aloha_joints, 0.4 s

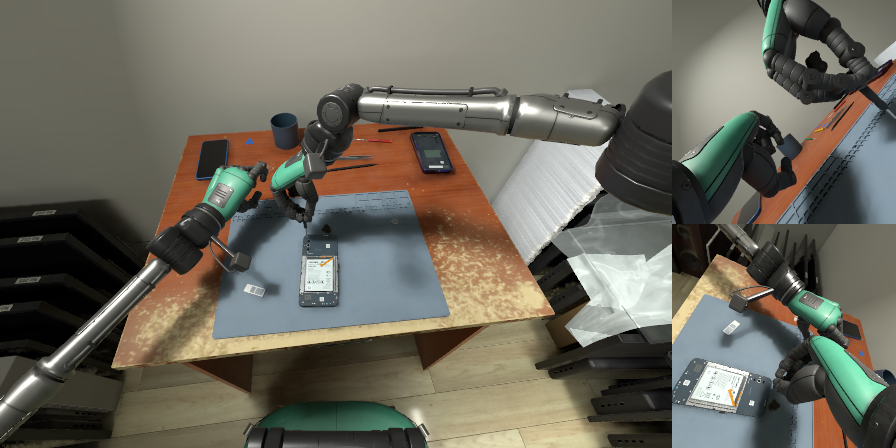R joints 97 19 -100 84 102 -54 -16, 480 65 843, -14 -15 -98, 20 96 -18, 0, tips 17 37 124, 21 50 122, 4 48 119, -9 33 67, -19 34 62. L joints 10 39 -23 106 -14 -4 41, 578 161 825, 74 -24 -63, -53 37 -76, 10, tips 17 -29 107, 18 -65 108, 7 -44 74, -10 -41 65, -21 -40 59. Torso joints 217. Base. Head 0 44. Camera 148 0 1258, 60 0 -80, 0 -100 0
[0.172, 0.673, -0.394, 1.845, -0.241, -0.063, 0.721, 0.11, 0.017, -0.029, 0.107, 0.018, -0.065, 0.108, 0.007, -0.044, 0.074, -0.010, -0.041, 0.065, -0.021, -0.040, 0.059, 1.688, 0.335, -1.751, 1.469, 1.782, -0.945, -0.279, 0.00, 0.017, 0.037, 0.124, 0.021, 0.050, 0.122, 0.004, 0.048, 0.119, -0.009, 0.033, 0.067, -0.019, 0.034, 0.062, 0.217, 0.000, 0.000, 0.000, 0.003, 0.766]

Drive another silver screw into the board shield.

[0.172, 0.673, -0.394, 1.844, -0.241, -0.063, 0.721, 0.11, 0.017, -0.029, 0.107, 0.018, -0.065, 0.108, 0.007, -0.044, 0.074, -0.010, -0.041, 0.065, -0.021, -0.040, 0.059, 1.756, 0.361, -1.837, 1.571, 1.638, -0.838, 0.143, 0.00, 0.016, 0.044, 0.122, 0.020, 0.047, 0.121, 0.005, 0.046, 0.118, -0.009, 0.032, 0.068, -0.019, 0.033, 0.063, 0.217, 0.000, 0.000, 0.000, 0.004, 0.766]
